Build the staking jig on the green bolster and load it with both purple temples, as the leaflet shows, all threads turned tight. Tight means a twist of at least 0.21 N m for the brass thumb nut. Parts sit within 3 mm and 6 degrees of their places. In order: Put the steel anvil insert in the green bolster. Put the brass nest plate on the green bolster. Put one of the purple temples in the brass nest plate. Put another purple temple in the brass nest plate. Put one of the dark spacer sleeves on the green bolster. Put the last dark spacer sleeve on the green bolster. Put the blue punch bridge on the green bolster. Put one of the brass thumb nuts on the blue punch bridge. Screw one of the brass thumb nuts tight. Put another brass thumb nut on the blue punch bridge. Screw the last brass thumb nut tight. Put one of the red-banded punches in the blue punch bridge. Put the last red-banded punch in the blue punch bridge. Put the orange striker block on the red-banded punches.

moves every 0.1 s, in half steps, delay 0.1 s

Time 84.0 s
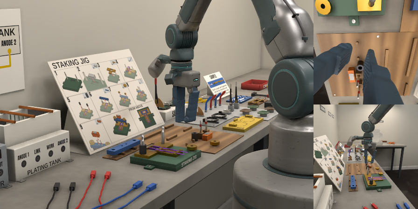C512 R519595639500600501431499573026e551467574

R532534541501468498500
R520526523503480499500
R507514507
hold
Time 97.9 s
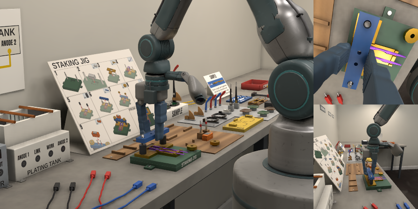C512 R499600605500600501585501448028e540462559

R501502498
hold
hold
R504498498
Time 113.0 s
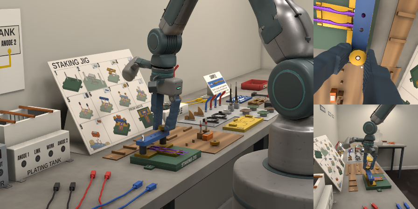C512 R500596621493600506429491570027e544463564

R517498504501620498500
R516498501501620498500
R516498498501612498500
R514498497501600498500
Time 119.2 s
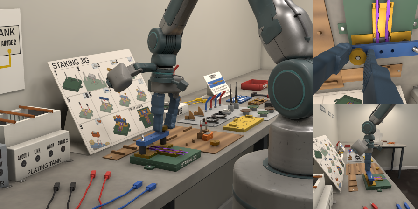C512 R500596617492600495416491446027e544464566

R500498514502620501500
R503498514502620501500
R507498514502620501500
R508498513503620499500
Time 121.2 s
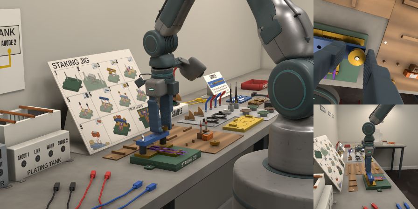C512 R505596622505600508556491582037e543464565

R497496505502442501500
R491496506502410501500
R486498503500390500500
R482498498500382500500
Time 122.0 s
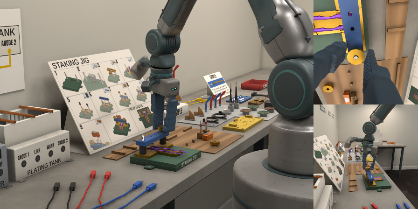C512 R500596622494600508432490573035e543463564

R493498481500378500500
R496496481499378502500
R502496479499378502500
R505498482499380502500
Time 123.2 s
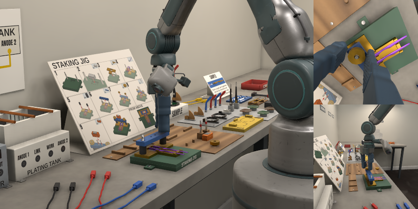C512 R504596615501600492525492403035e543464566

R516498508501378498500
R514498512501380498500
R509498516501380498500
R504498515501386498500
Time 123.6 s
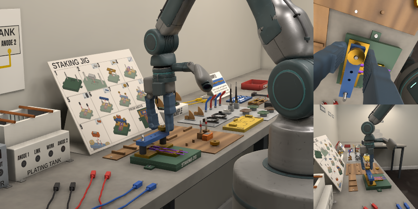C512 R507596617507600497590492457035e543464566

R498498513501398498500
R496496509500426500481
R498498503500464500500
hold
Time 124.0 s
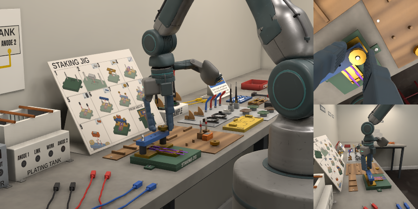C512 R507596620508600502598491520032e542464565

R501498498
hold
hold
R502498497502522501500
R501498491502558501500
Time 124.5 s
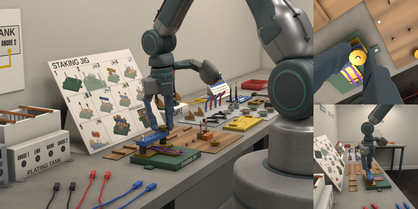C512 R507596620509600502597491521027e542464565

R501498488500590500500
R497498486498610499500
R495498487500618500500
R492498487500620500500
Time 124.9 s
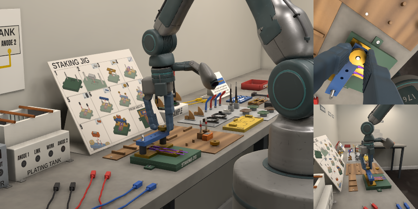C512 R507596618508600498593492464027e542465566

R488498489499620502500
R487498491499622502500
R485498494499622502500
R484498499499620502500
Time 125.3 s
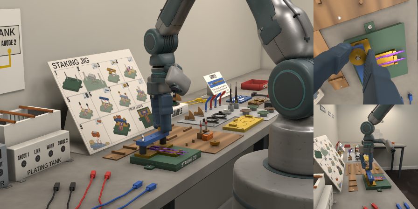C512 R505596615503600492532492406027e543465566

R484498502499620502500
R484498506501620503500
R487498508502620501500
R489498512502622501500
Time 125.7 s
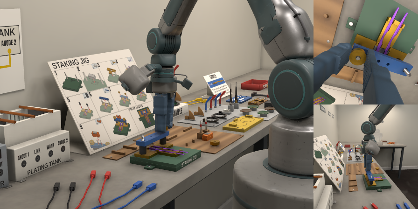C512 R501596616495600493448491415027e544464566

R491498513502622501500
R494498515502620501500
R499498516502620501500
R503498517502620501500
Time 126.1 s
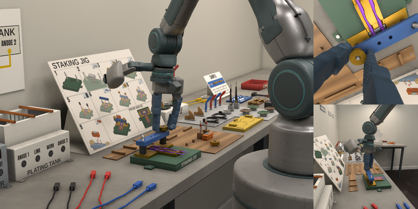C512 R500596618491600499401491486027e544464565

R506498516502620501500
R510498514503620499500
R512498511501620498500
R515498510501622498500
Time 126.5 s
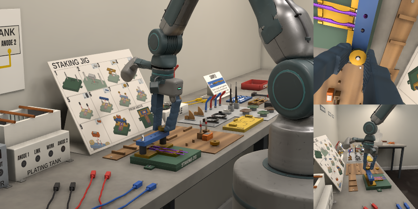C512 R500596621493600506426490567027e544463564

R515498506501622498500
R518498502501620498500
R517498500501614498500
R515498496501602498500
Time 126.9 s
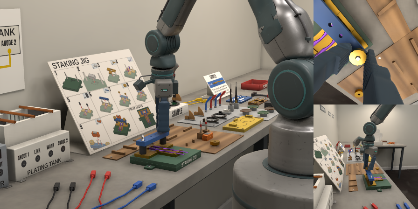C512 R503596622500600509504491599027e543463564

R512498496501574498500
R507498497500536500500
hold
hold
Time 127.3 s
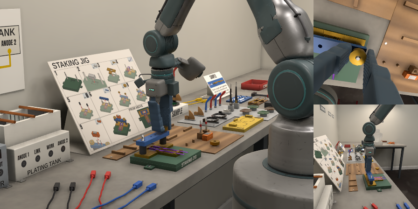C512 R505596622504600508554491584027e543464564

R503498499501500498510
R503498499501500498508
hold
hold
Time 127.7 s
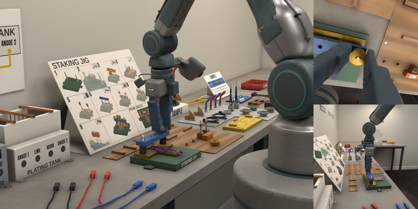C512 R505596622505600508555490583027e542464564

R500498500500492500500
R498498503500460500500
R493498507500424500500
R489498505500398500500
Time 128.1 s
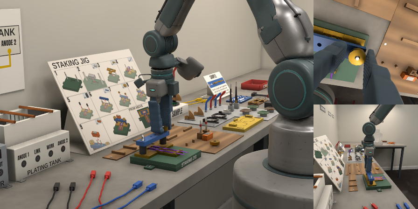C512 R505597623504600509545490589035e542464564

R484498502499386502500
R483496496499380502500
R484496492501378503500
R485498487501378503500
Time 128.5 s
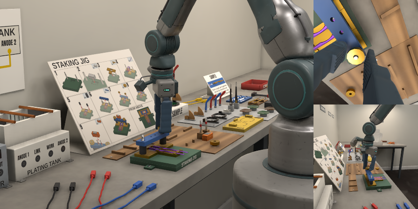C512 R502597623497600509468491594035e543464565

R488498485501378503500
R492498483500378500500
R496496481500378500500
R499496480499378502500
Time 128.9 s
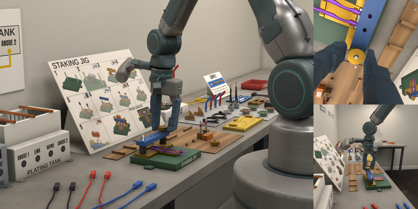C512 R499597621491600504407490535035e544463565

R503498481499378502500
R508498481499378502500
R511498483500378500500
R515498486500380500500
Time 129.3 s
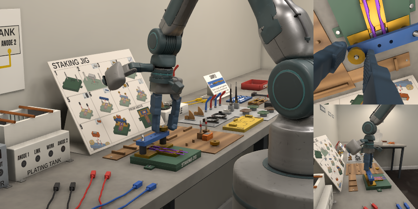C512 R499597617491600497414491450035e544464565

R517498490498380499500
R519498493498378499500
R519498496498378499500
R520498499500378500500
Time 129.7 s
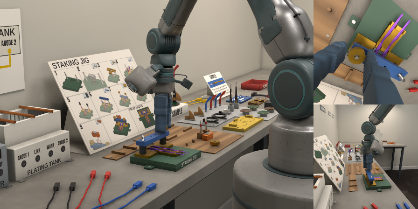C512 R502596615497600492483492402035e543464566

R518498505500380500500
R519498508501380498500
R515498510501380498500
R510496514501378498500
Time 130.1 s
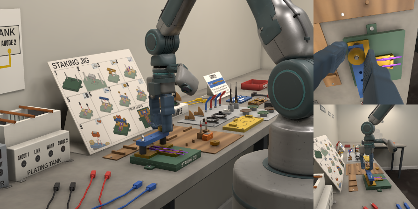C512 R506597616505600494565492424035e543464566

R506498516501380498500
R502498516501392498500
R498498511500410500481
R497496505500446500500
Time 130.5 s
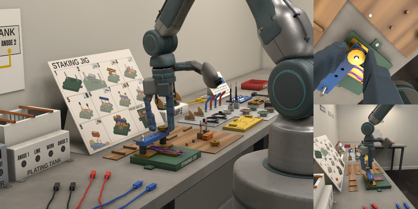C512 R507597619509600500600492499035e542464566

R499498502
hold
R501498498502506501500
R502498494502536501500
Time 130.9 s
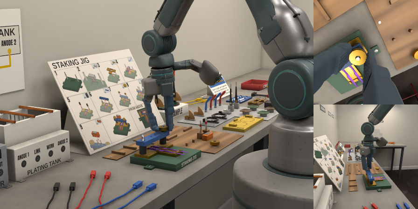C512 R507597620508600502597491523027e542464565

R502498489500572500500
R499498487500598500500
R497498486500608500500
R495498487500612500500
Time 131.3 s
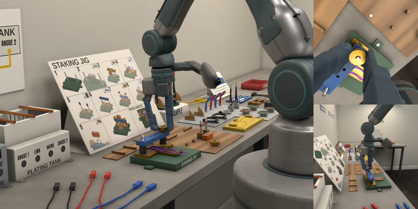C512 R507597618508600499597492479027e542465566

R492498487499614502500
R490498490499616502500
R488498492499616502500
R486498495499614502500
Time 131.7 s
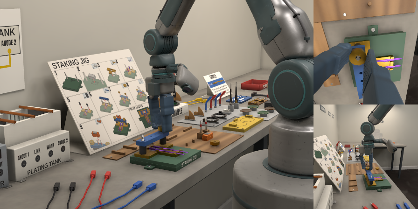C512 R505597616504600493550492414027e542465566

R487498498499614502500
R486498503499614502500
R487498505499614502500
R487498508499614502500
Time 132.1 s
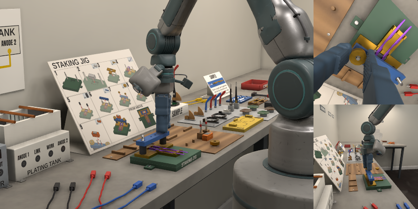C512 R502597615497600492470492405027e543464566

R489498509500614500500
R492498512502614501500
R495498514502614501500
R497498515502616501500
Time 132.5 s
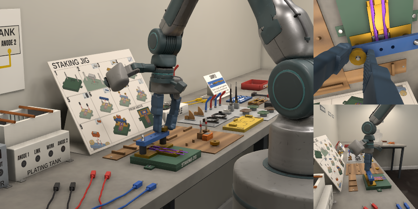C512 R500597617492600496410491458027e544464566

R502498516502616501500
R504498515502614501500
R507498514503612499500
R509498511503602499500
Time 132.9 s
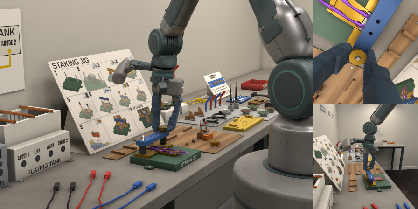C512 R500597620491600504408490538027e544463565

R509498504500588500500
R507498500500554500500
hold
hold
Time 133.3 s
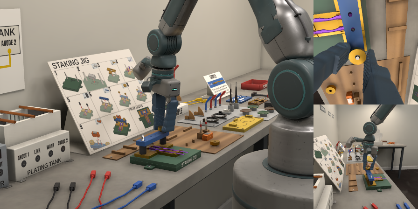C512 R501597622494600508446490583029e544463564

R501498498
R501498498502504501500
R503498499502524501500
R506498502500548500500
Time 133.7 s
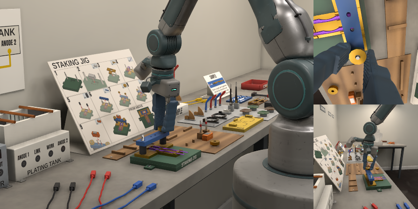C512 R501597622495600508448490585029e544463564

R511498502500568500500
R511498502500578500500
R510500500501574498500
R508500498501560498500
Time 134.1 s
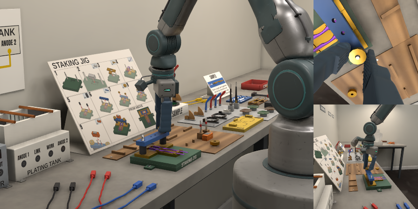C512 R503596623498600509488490599029e543463564

R507500497500536500500
R504500498500514500500
hold
hold
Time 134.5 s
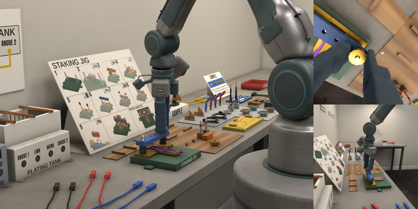C512 R504597623501600509517491598029e543463564

R501498498502500501510
R501498498502500501506
hold
hold
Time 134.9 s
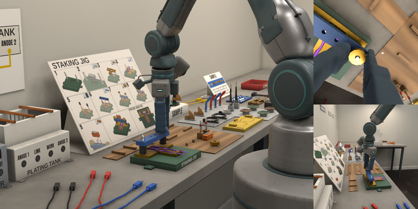C512 R504597623500600510517490598033e543463564

hold
R503498499
R502496501
hold
hold
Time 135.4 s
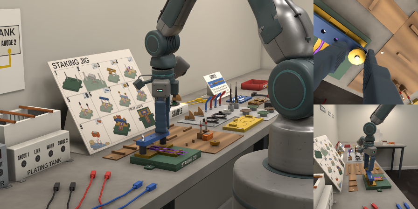C512 R504596623501599510517490598035e543463564

R502498501
hold
hold
hold
R501490498
